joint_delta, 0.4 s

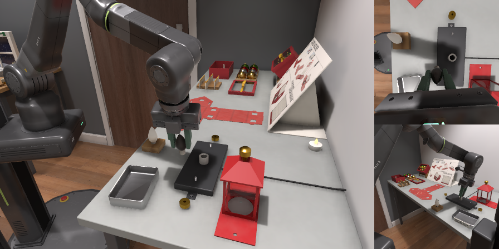R joints 35 53 58 15 74 -110, 558 -357 104, 8 24 -97, 94 -33 0, 30. Torso joints 430. Base. Camera 521 -906 451, 9 88 -47, 99 -12 -4

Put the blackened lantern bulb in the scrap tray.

R645521510654637320495 B500500500
